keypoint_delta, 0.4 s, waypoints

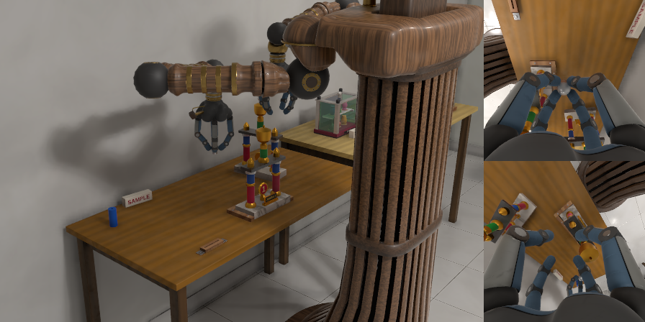R 128 614 2173, -1 100 -1, -58 -1 -82, 64, tips 0 -42 179, 43 0 179, 0 42 179, -43 0 179. L -107 724 2050, -1 100 0, -100 -1 -7, 25, tips 0 21 179, 23 0 178, 0 -24 179, -22 0 179. Base. Camera 1713, 0 36 93, 100 1 0

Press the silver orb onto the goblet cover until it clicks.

R557519596468498512536501493t500500500i500500500m500500500r500500500 L587425518516500501486499499t500497499i497499499m500506498r504500498 B500500500
